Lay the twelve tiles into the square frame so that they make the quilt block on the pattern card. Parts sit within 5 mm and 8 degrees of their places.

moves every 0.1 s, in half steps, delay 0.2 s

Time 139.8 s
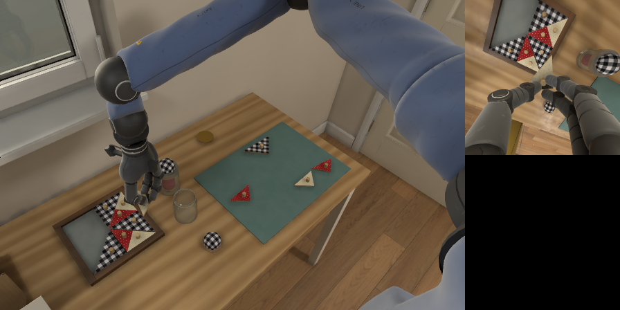C547 R447688387501600500541500591002t500487677i515514679m485509677e538561434

R421556441501480503500
R421556441501482503500
R423556440499482502500
R428552446499484502500
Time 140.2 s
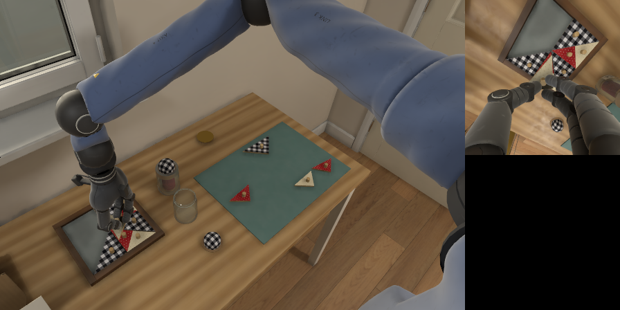C547 R430700376501600500527500596002t500487677i515514679m485509677e516567425

R435554450501486503500
R455548466501492503500
R479538480
R496520494
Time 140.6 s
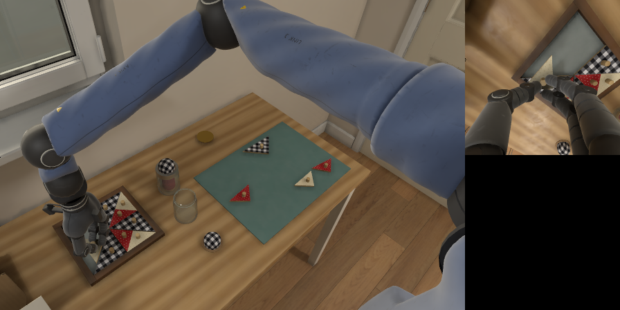C547 R415712366501600500516500599002t500487677i515514679m485509677e499576415

R501506498
hold
hold
hold
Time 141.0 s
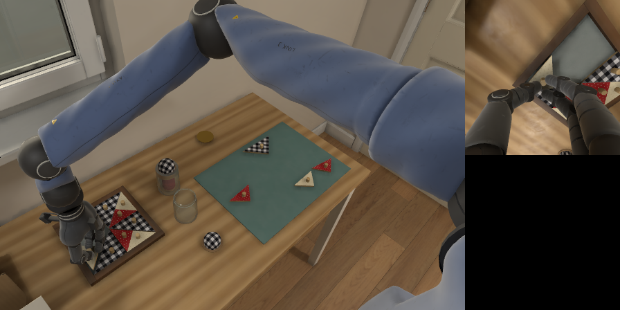C547 R413716365500600500515500599002t500487677i515514679m485509677e495579412

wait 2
R501504498500504500500
R499510497500508500500
R499514497
R499512497
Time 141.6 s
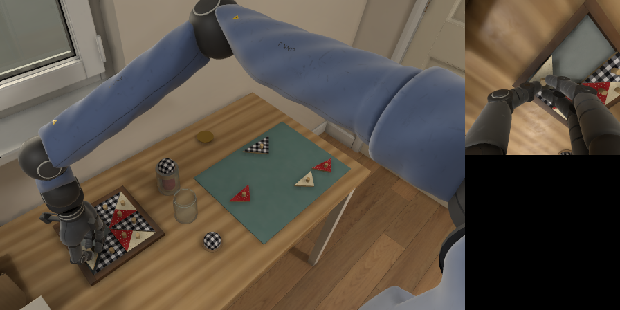C547 R413717365500600500516500599002t500487677i515514679m485509677e496580412

R501512498
R501512498
R501508496
R503504492
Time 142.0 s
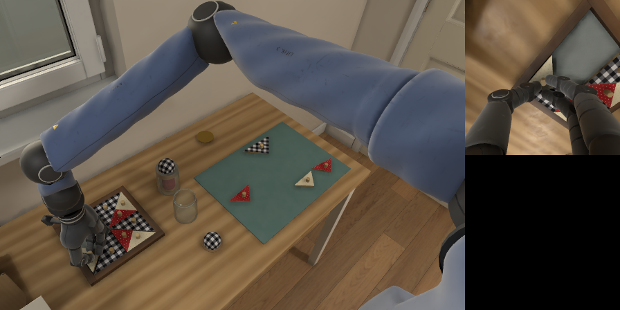C547 R413720365500600500519500598002t500487677i515514679m485509677e495582411

R503504492
R502504494
R501502498
hold
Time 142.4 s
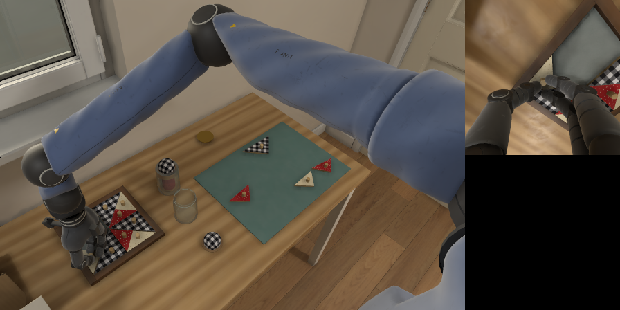C547 R413722364500600500519500598002t500487677i515514679m485509677e495583410

hold
Rt500503499i500495498
Rt500501500i500498500
Rt500499500i500501500m500501500
Rt500498500i500502500m500503500
Rt500496500i500504500m500504500
Rt500495500i500505500m500505500
Rt500495500i500505500m500506500
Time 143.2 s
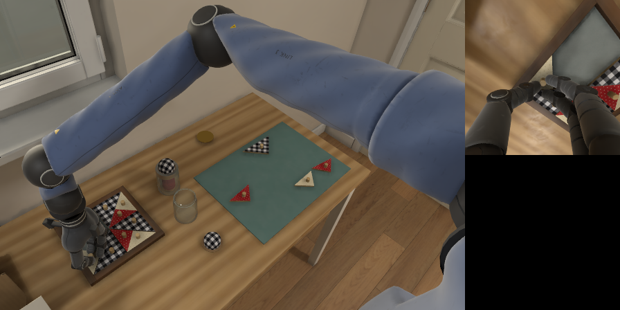C547 R413722364500600500519500598004t500485677i515515678m485510677e495584410

Rt500495500
Ri500503500
Rm500502501
hold
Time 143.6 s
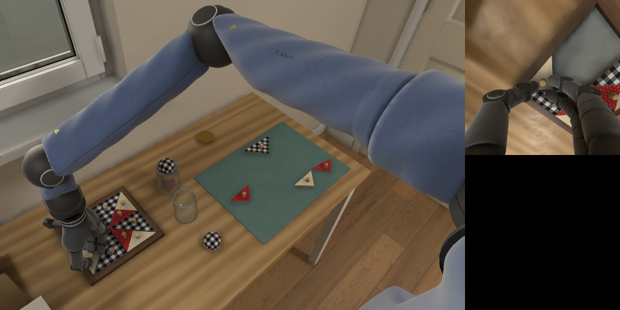C547 R413722364500600500519500598014t500480676i515519678m485517677e495584410

Rt500502500i500498500m500499500
Rt500504499i500497499m500498499
R503496497
R504478499
R509456503500502500500i500499500m500499500
R532438517500508500500t500499500m500500501
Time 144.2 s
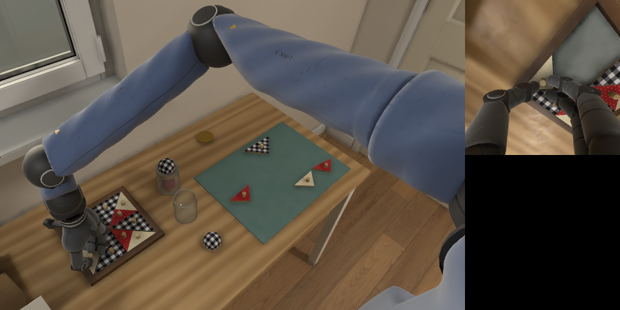C547 R413722364500600500519500598010t500483675i515517677m485516677e495584410

R557430530501516498500t500497501i500502501m500502501
R575430540500522500500t500496501i500503501m500504501e569460551
R584436544501526498500
R586438546501528498500
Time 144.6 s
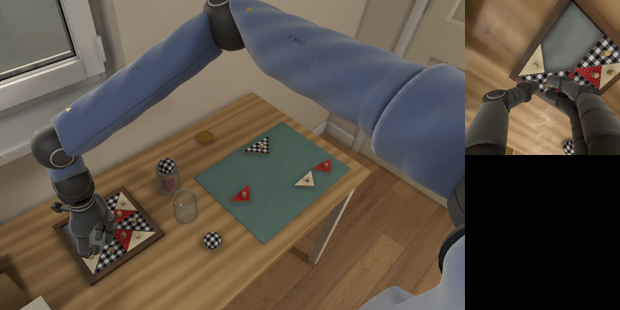C547 R422710368500600500527500596012t500482676i515517677m485516678e502577417

R586440544501530498500
R588440547501534498500
R589442547499536497500
R588444547499536497500
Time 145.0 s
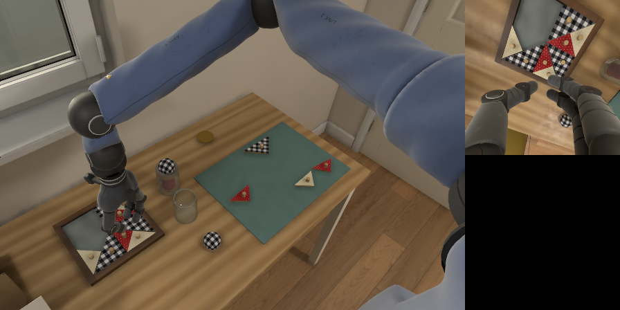C547 R440697378500600501546500589017t500480676i515519678m485519678e521569428

R589444547501538498500e604474536
R593448549501540498500e610474531
R593454549501540498500e614482526
R594466551501540498500e614490520
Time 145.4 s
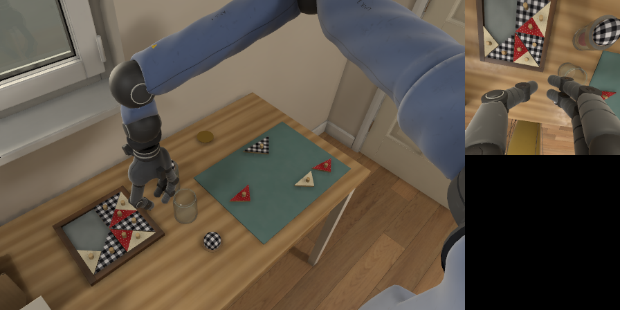C547 R459686388499600500568500573017t500480676i515519678m485519678e544564436

R596484552499540497500e619498517
R598504553499540497500
R597522550501538498500
R597534550501536498500
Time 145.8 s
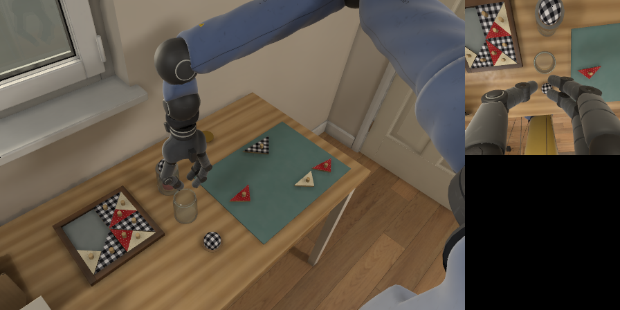C547 R479681398500600500586501550017t500480676i515519678m485519678e569561440

R595534549501536498500
R591544548501536498500
R586552544502534501500
R579566540502530501500
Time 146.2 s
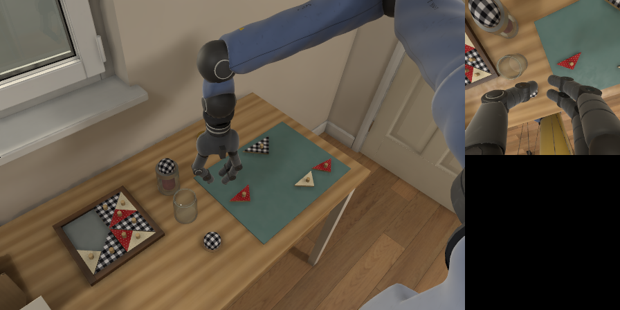C547 R499688409501600499597500526017t500480676i515519678m485519678e592565440

R569576534500528500500
R556586528500526500500
R543584521502522501500e520514496
R530568512502514501500e503510499
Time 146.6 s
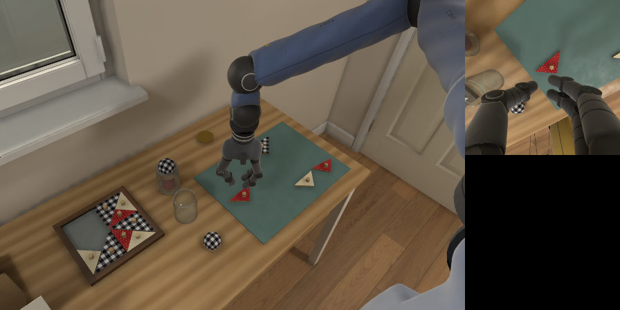C547 R515704417501600499600499504017t500480676i515519678m485519678e608569437

R515546505e498512499
R504522499
hold
hold
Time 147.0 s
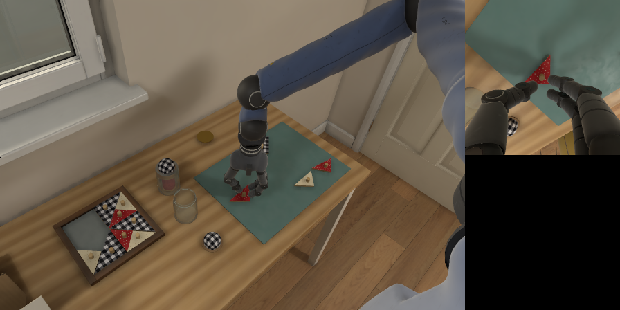C547 R521717420501600499600499495017t500480676i515519678m485519678e609572437

hold
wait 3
R499496497
hold
hold
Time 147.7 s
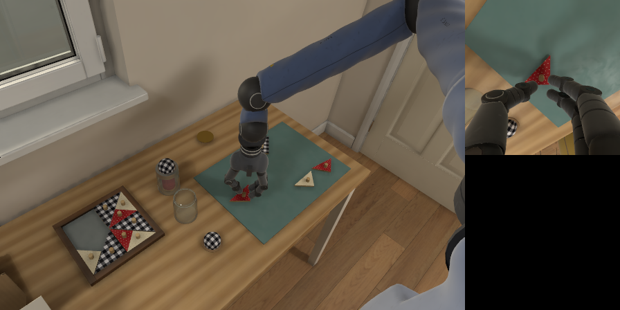C547 R521718420501600500600499495017t500480676i515519678m485519678e609573437

hold
R499512497
R497524497t500503500i500496500m500495499
R497528497t500504500m500494499
R499522496t500504500i500495500m500495500
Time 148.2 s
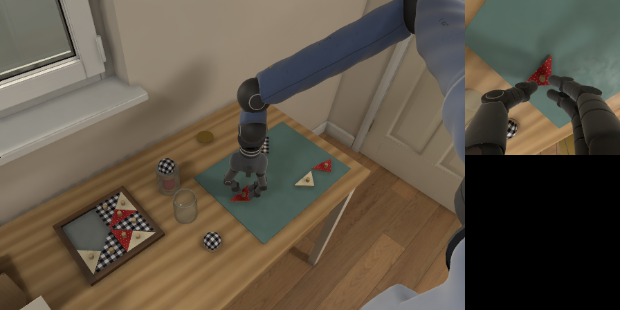C547 R520719420501600500600499495017t500480676i515519678m485519678e608573437

R501512496t500504500i500495500m500496500
Rt500504500i500495500m500496500
Rt500504500i500501500m500495500
Rt500499500i500501500m500496500
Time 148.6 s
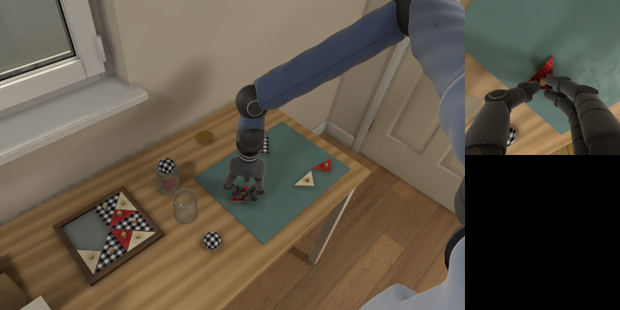C547 R520723420501600500600499495006t500484676i515514678m485513678e606575437

Rm500496500
Rt500502499i500496499m500500499
Rt500504499i500495499m500500499
hold
Ri500496499
hold
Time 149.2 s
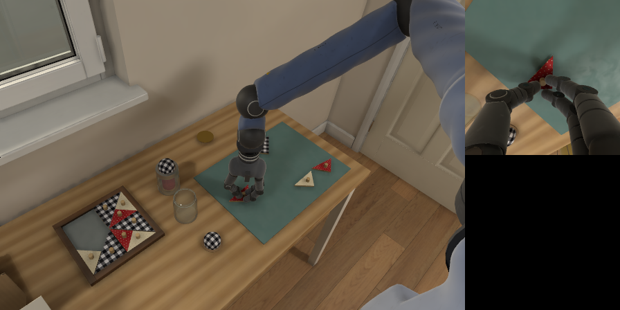C547 R520723420500600500600500495003t500486676i515514678m485508677e606575437

hold
R501480498
R499458497
R488430492
R475410485500502500500
R463400479
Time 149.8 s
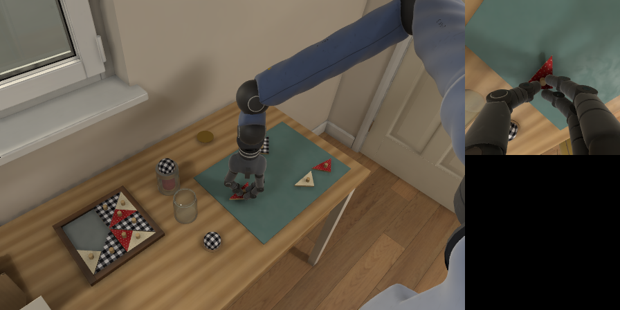C547 R519718420500600500600500495002t500486676i515514678m485508677e608574437

R450396474e477472507
R436406470501502498500e454476510
R428416465e435478512
R419430460499502497500e414482511
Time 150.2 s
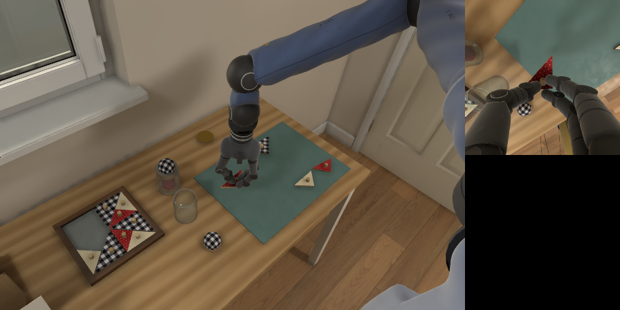C547 R511698416499600500600501494002t500486676i515514678m485509677e607569437

R409438456499502497500e404484509
R404450454500504500500e398484507
R400462451e394486502
R399474449500502500500
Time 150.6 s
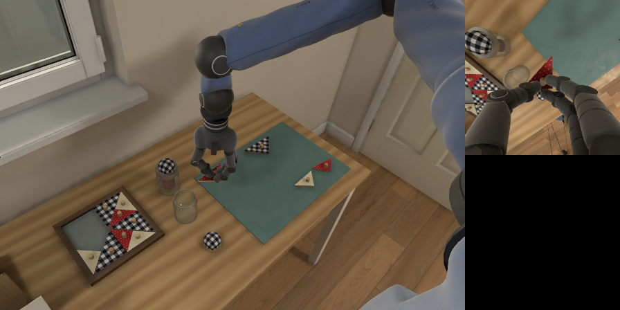C547 R493684408500600500600500492002t500486676i515514678m485508677e591565440

R397484448500502500500
R399500451500504500500
R399514451
R403528450500502500500e379480476
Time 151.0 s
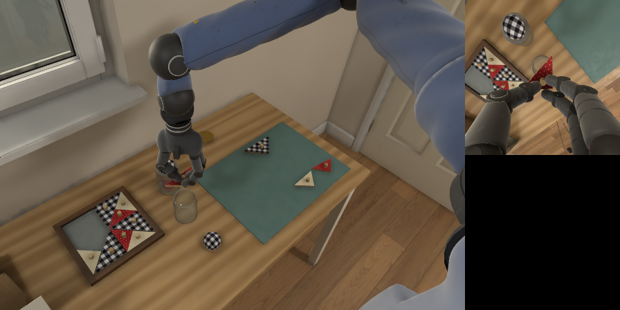C547 R471680399500600500600500490002t500486676i515514678m485508677e567563440

R407538451501502503500e382484468
R405544455501504503500
R414552456
R411552457499502502500
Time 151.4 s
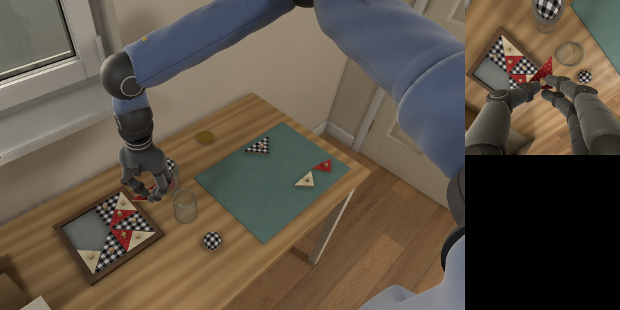C547 R450687390501600500599499488002t500486676i515514678m485508677e541560435

R416558456501502503500
R414560456501502503500
R416558456501502503500e412544449
R417558459e419548447
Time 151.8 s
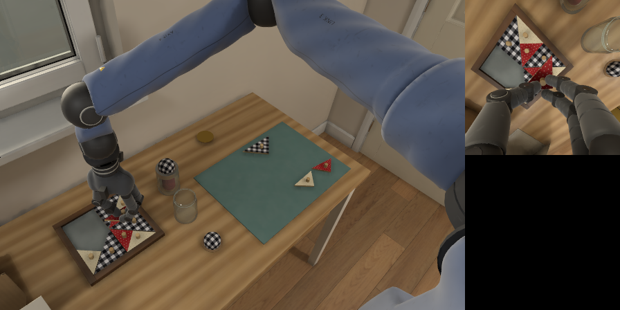C547 R431699382501600500599499486002t500486676i515514678m485508677e520569427

R424556461501502503500e433558450
R452552473
R477540486
R495520496
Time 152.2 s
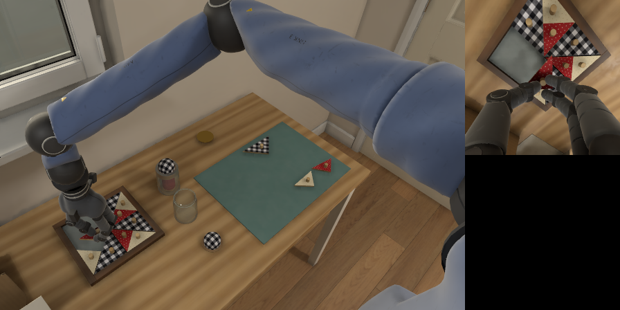C547 R414712374501600500599499485002t500486676i515514678m485508677e502578416

R501506498
hold
hold
hold
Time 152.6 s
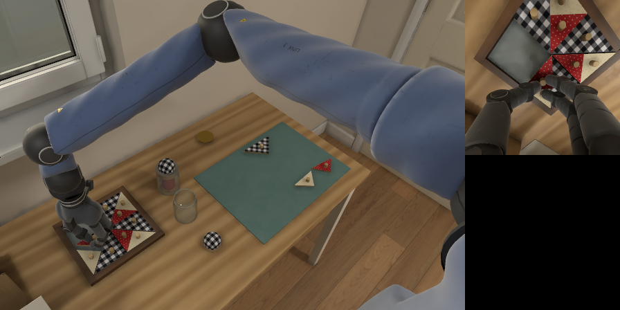C547 R412716374500600500599500485002t500486676i515514678m485508677e499583414

hold
R503498499
hold
hold
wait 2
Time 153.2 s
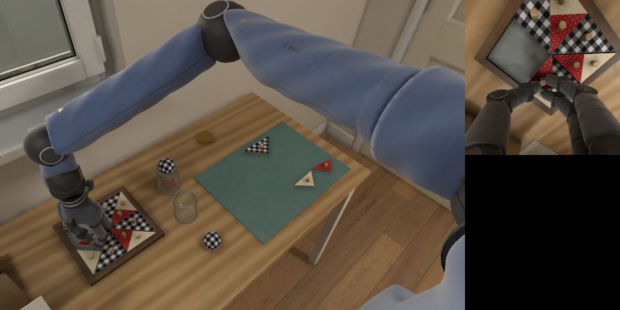C547 R412716374500600500599500485002t500486676i515514678m485508677e500583414

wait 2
R499504496500504500500
R496512494500506500500
R498514495
R499512497
R501512498
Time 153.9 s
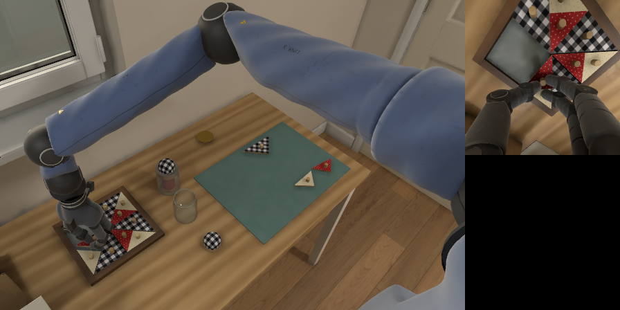C547 R412718373500600500598500482002t500486676i515514678m485508677e499584413

R503510499
R504506495
R504504493
R502504494
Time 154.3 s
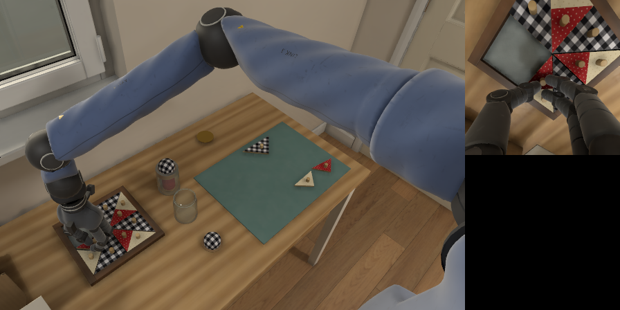C547 R411721373500600500598500482002t500486676i515514678m485508677e499586413

R501504496
hold
hold
Rt500502500
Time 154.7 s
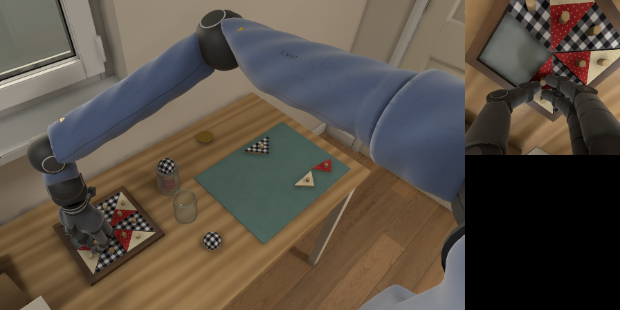C547 R412722373500600500598500482002t500486676i515514678m485508677e499587412

R501498498t500501500i500499500
Rt500499500i500501500m500501500
Rt500497500i500502500m500503500
Rt500496500i500504500m500504500
Rm500504500
Rt500497500i500503500
Rt500497500i500503500
hold
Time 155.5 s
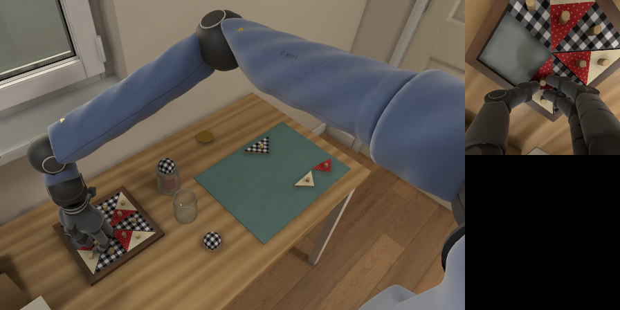C547 R412722373500600500598500482009t500483676i515517678m485512677e499587412

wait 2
R503478499
R507454504t500497500i500503500m500504500
R526432522500504500500t500498501i500501501m500505501
R548422540500508500500i500500501m500505501
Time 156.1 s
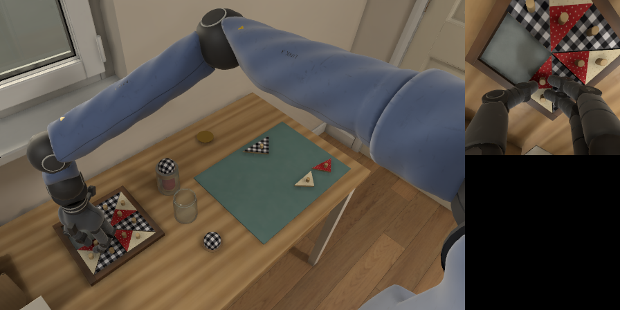C547 R412720373500600500598500482013t500480676i515519678m485513677e499586413

R560420552500510500500i500499500e569450551
R567424557501512498500
R567426557499514497500
R567426557499514497500
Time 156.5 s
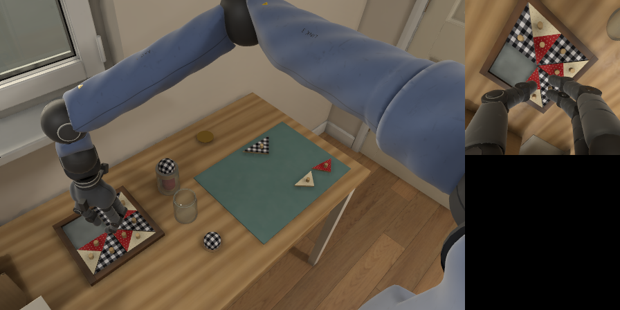C547 R422705382499600500597501476018t500479677i515520679m485518678e510577421

R570432560501514498500m500501500
R574436563501516498500
R579444567501516498500e594470534
R580452570499518497500e593470532
